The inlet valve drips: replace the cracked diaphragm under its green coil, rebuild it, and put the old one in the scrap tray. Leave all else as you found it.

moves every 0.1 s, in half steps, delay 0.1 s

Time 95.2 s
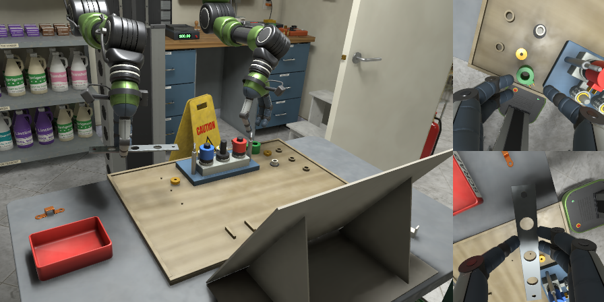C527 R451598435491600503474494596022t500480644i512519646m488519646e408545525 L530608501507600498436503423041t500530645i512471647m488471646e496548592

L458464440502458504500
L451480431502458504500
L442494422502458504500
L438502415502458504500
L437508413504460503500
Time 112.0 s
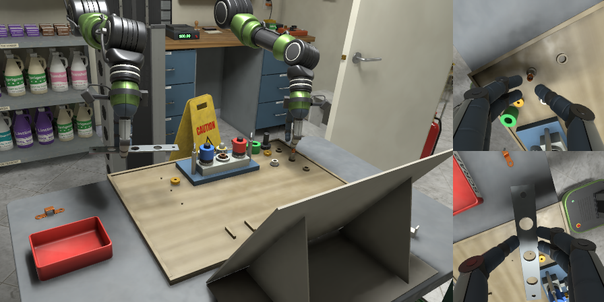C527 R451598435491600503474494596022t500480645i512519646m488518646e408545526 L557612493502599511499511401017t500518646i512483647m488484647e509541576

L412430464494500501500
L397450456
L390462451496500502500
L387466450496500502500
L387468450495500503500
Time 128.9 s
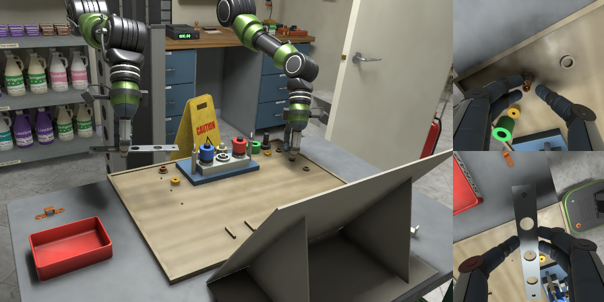C527 R451598435491600503474494596022t500480644i512519646m488519647e408545526 L557623492500599511500511401016t500518645i512485647m488485647e511538573

Lt500496500i500505500m500505500
Lt500496500i500505500m500505500
Lt500496500i500505500m500505500
Lt500500501i500501500m500503500
Lt500497499i500503498m500502499
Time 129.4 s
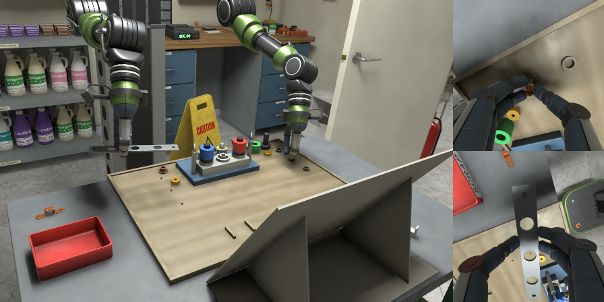C527 R451598435491600503474494596022t500480644i512519646m488519647e408545526 L557624492500599510500510401004t500513646i512490647m488492647e512538573

Lt500494497i500506497m500503498
Lt500492496i500508496m500504497
hold
Li500509497m500503499
hold
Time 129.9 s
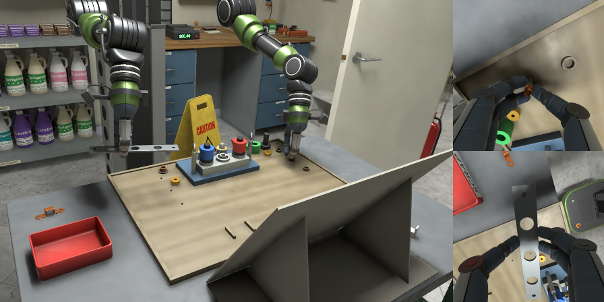C527 R451598435491600503474494596022t500480644i512519646m488519647e408545526 L557624492500599510499510401000t500510644i512490647m488497644e512538573

hold
L498494501
L496474500
L490448498
L469422489
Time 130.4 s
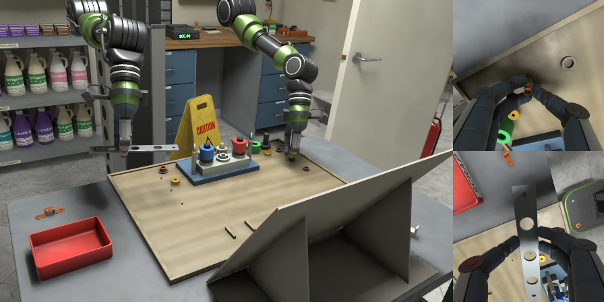C527 R451598435491600503474494596022t500480644i512519646m488519647e408545526 L557623492500599510500510401000t500510644i512490647m488498644e511539573

L445410481
L421410469
L404420462
L394432455
L390440453
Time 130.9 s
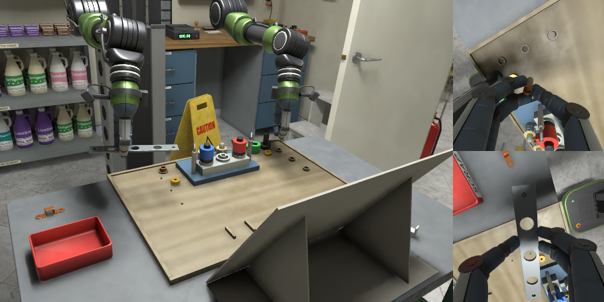C527 R451598435491600503474494596022t500480644i512519646m488519647e408545526 L547606488501600510499510400000t500510644i512490647m488498644e504542576

L388446452i500510496
L388448452
L385464451
L388486452
L405530459
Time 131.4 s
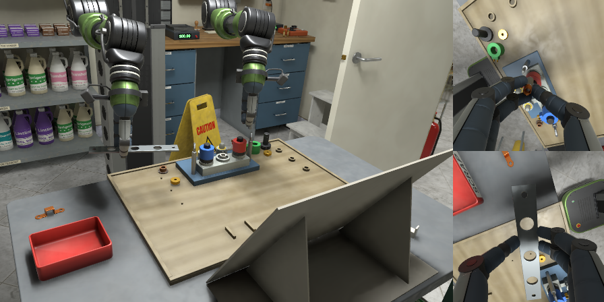C527 R451598435491600503474494596022t500480644i512519646m488519647e408545526 L523594477501599510499510401000t500510644i512490647m488498644e497541571

L429568471
L459580485
L480568497
L495542503
hold
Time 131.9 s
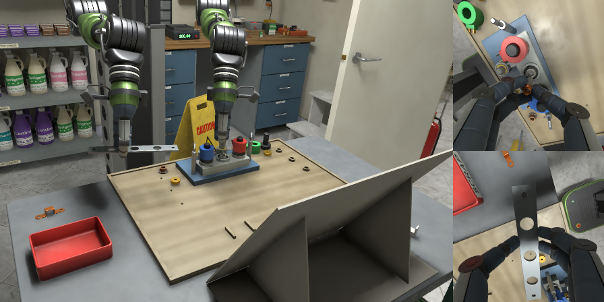C527 R451598435491600503474494596022t500480644i512519646m488519647e408545526 L506604469500599511500511401000t500510644i512490647m488498644e492539566

hold
Lt500495499i500511495
hold
hold
L501502502501500497500
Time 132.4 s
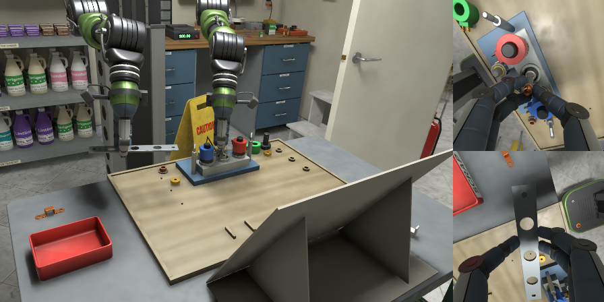C527 R451598435491600503474494596022t500480644i512519646m488519647e408545526 L505608469500599510499510401000t500511645i512490647m488498644e492539566

L502508504504500494500
L502514504
L502520504500500496500
L501520502499500498500
L499518503
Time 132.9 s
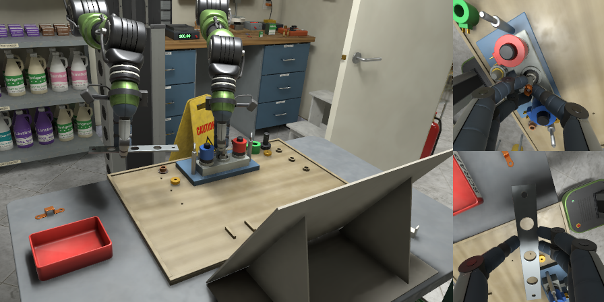C527 R451598435491600503474494596022t500480644i512519646m488519647e408545526 L506610469503599512500512401000t500511645i512491647m488498644e492538565

L499510503
hold
hold
hold
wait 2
L502498504
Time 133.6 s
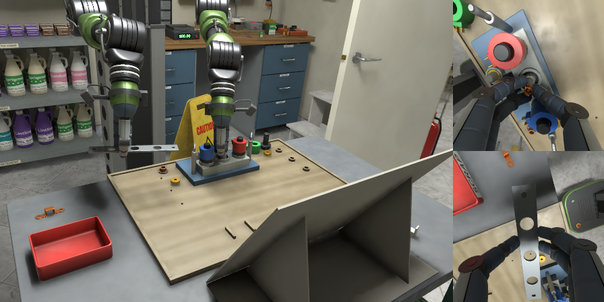C527 R451598435491600503474494596022t500480644i512519646m488519647e408545526 L506613469503599512500512401000t500511645i512491647m488498644e492538564

hold
Rt500521492
hold
hold
Lt500497499i500505498
Lt500499500i500501500
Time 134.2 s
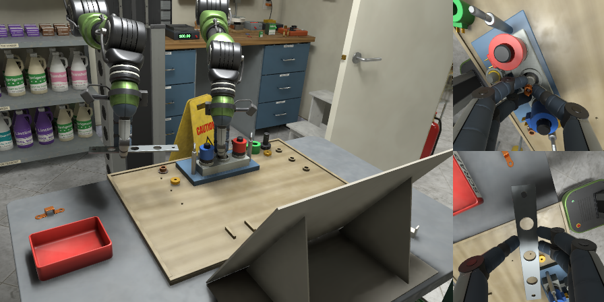C527 R451598435491600503474494596022t500480645i512519646m488519646e408545526 L506613469503599512500512401000t500511645i512491647m488498644e492538565

Lt500502500i500498500m500498500
Lt500503500i500498500m500497500
Lt500504499i500497499m500495500
Lt500508500i500492499m500488501
Lt500512500i500487499m500482502
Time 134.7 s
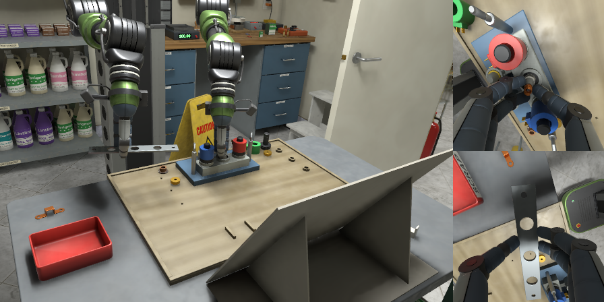C527 R451598435491600503474494596022t500480645i512519646m488519646e408545526 L506613469503599512500512401006t500514645i512487647m488495644e492538565

Li500489500m500483502
hold
hold
L500488504i500499500
L500468504
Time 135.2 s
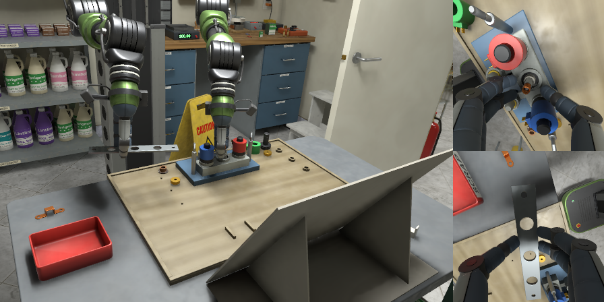C527 R451598435491600503474494596022t500480645i512519646m488519646e408545526 L506613469503599512500512401032t500525645i512475647m488477646e492538565

L500444504m500499500
L503424505
L511412517498502501500
L528408537496502502500
L548430559496504502500
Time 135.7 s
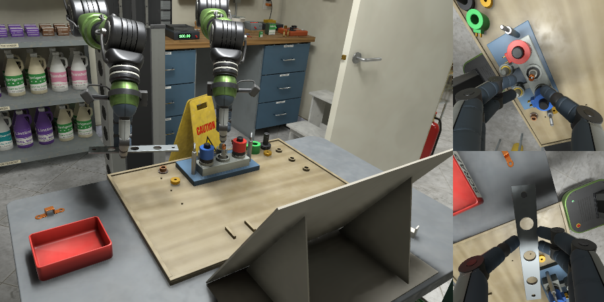C527 R451598435491600503474494596022t500480645i512519646m488519646e408545526 L506601470503599511500511401033t500526645i512475647m488476646e492539567

L567470578496502502500
L575512590497502504500
L579542592497502504500
L576554591
L575560590498502501500
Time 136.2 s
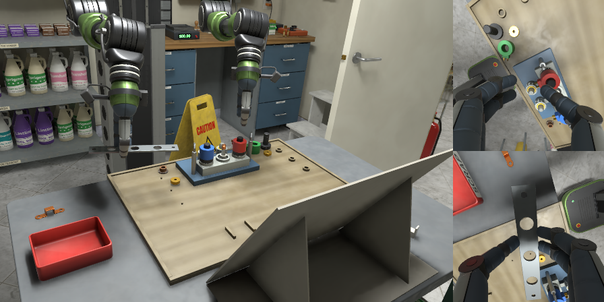C527 R451598435491600503474494596022t500480645i512519646m488519646e408545526 L522597488501600507497507400033t500526645i512475647m488476646e495546582

L573558586498502501500
L571558585498502501500
L563550575497502499500
L550540562
L532526540498500501500
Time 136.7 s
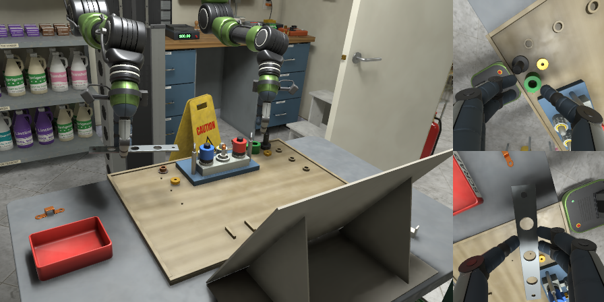C527 R451598435491600503474494596022t500480645i512519646m488519646e408545525 L537609506501600506496506400033t500526645i512475647m488476646e495549595

L515514521
L506504508500500500500
hold
L498498501
hold
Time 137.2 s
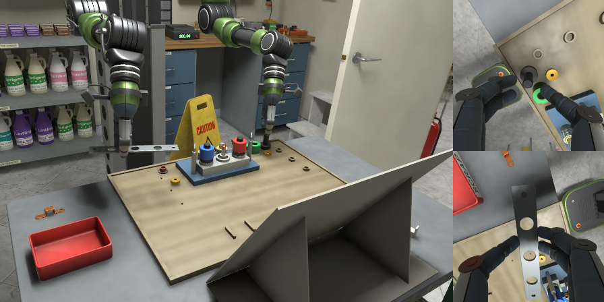C527 R451598435491600503474494596022t500480645i512519646m488519646e408545525 L541612509500600505496505400033t500526645i512475647m488476646e495549597

hold
hold
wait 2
L498520501t500496500i500505500m500504500
L500538500
L500540500t500496500i500505500m500504500
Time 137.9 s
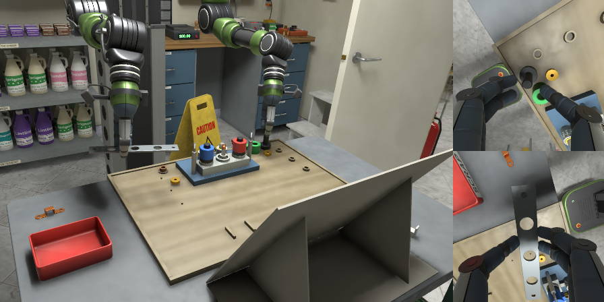C527 R451598435491600503474494596022t500480645i512519646m488519646e408545525 L540614509500600505496505400029t500524645i512477647m488477646e495549597

L500526500t500496500i500505500m500504500
L498512501t500496500i500505500m500504500
Lt500496500i500505500m500504500
Lt500496500i500505500m500504500
Lt500496500i500505500m500504500
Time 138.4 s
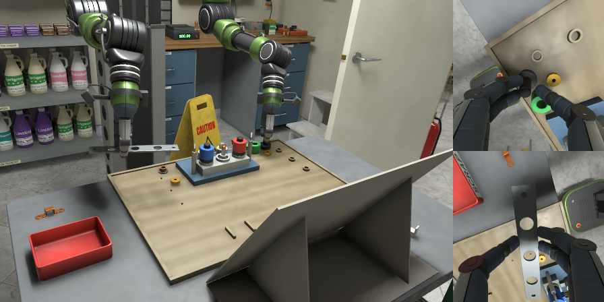C527 R451598435491600503474494596022t500480645i512519646m488519646e408545525 L540619509500600505496505400017t500518645i512484647m488483646e495549596

L499500503t500496500i500505500m500504500
Lt500496500i500505500m500504500
Lt500496500i500505500m500504500
L499494503t500501500i500500499m500504500
L496472500t500497499i500503498m500502499
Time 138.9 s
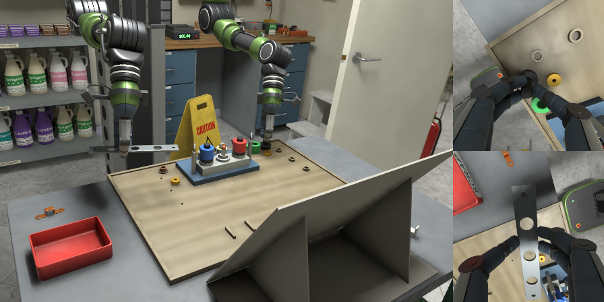C527 R451598435491600503474494596022t500480645i512519646m488519646e408545525 L540619509500600505496505400008t500514646i512489647m488487647e495549596

L493446495t500493497i500506497m500504498
L481416481i500505498m500503498
L468400465
L451402444m500504499
L436416427i500506498m500506498
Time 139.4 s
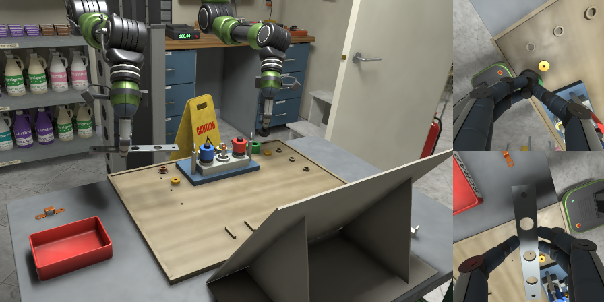C527 R451598435491600503474494596022t500480645i512519646m488519646e408545525 L537604505501600505496505400007t500513645i512490646m488487646e495549596

L426434412i500505499m500505498
L419448407
L417458403
L417466403
L418484405
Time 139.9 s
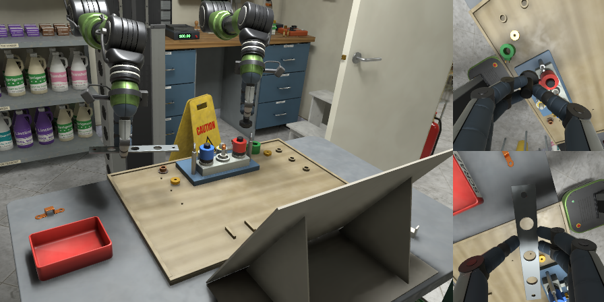C527 R451598435491600503474494596022t500480645i512519646m488519646e408545525 L522592487501600506496506400007t500513645i512490647m488488646e495546583

L423504411
L442526435t500494498i500506498m500505498
L466538464t500493497i500506497m500506498
L487532488t500492497i500507497m500507498
hold
